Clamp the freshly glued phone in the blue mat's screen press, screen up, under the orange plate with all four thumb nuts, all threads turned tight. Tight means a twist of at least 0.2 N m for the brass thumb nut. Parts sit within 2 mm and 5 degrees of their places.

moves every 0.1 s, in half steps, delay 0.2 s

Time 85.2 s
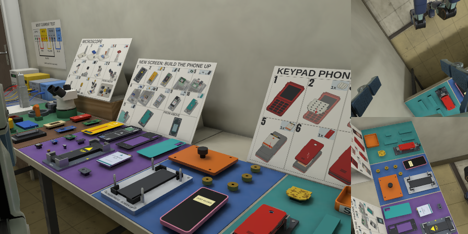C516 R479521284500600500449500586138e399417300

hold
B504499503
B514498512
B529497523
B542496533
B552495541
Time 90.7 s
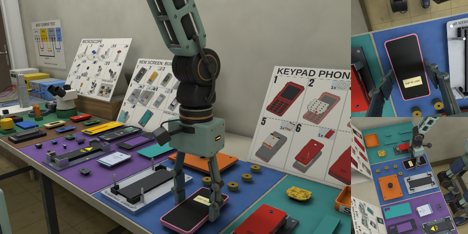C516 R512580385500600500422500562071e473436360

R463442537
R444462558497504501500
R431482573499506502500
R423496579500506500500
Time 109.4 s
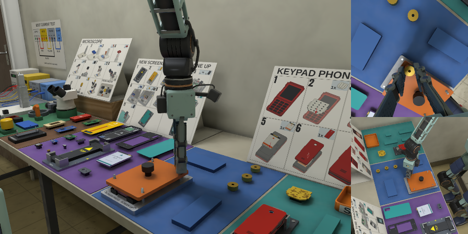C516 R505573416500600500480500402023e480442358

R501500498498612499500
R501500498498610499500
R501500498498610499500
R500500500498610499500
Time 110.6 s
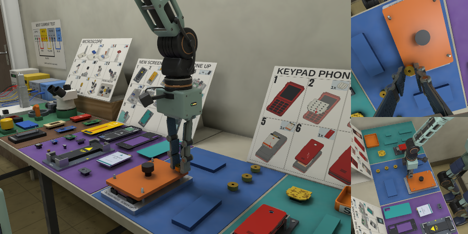C516 R505574416500600500459500591023e462437376

R500502500500610500500
R500502500500610500500
R500502500500610500500
R500502500500612500500
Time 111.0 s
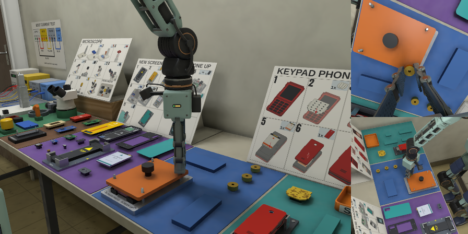C516 R505574416500600500529500596023e456438382

R500502500500612500500
R500502500500612500500
R500502500500612500500
R501502498499610502500
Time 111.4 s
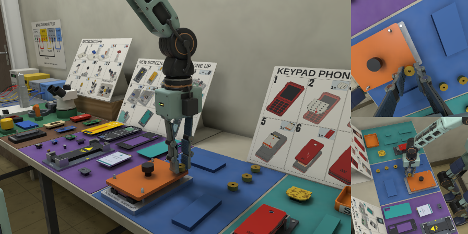C516 R505574416500600500591499541023e450439388

R501502498499612502500
R501502498498610499500
R501502498498610499500
R501502498497596501500
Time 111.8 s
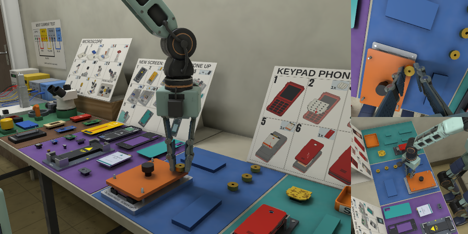C516 R505574416501600501587500451023e444443394

R501502498497578501500
R501502498498548499500
hold
R501502498500502500500
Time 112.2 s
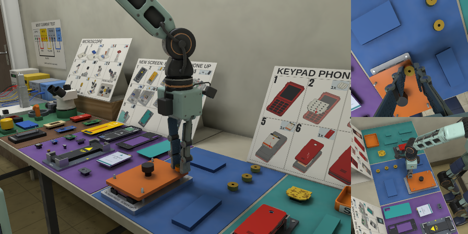C516 R505574416500600500555500416023e440446399

hold
hold
R500500500500478500516
R500500500500452500500
R500500500500424500500
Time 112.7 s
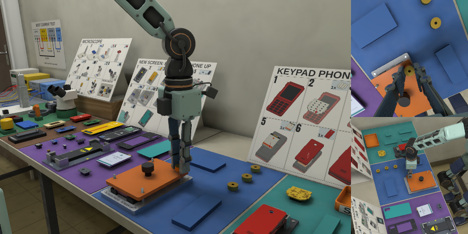C516 R505574416500600500559500419025e440445398

R500500500500400500500
R500500500500392500500
R500498500500388500500
R499500502500388500500
